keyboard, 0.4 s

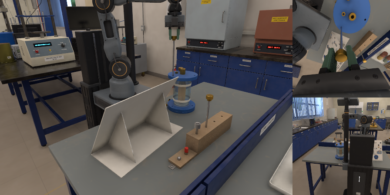R 142 86 989, 1 100 0, 99 -1 -11, 27. Base. Camera 1334, -1 39 92, 100 3 0

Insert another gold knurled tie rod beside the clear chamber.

> d1 f31 w1 j1 x27
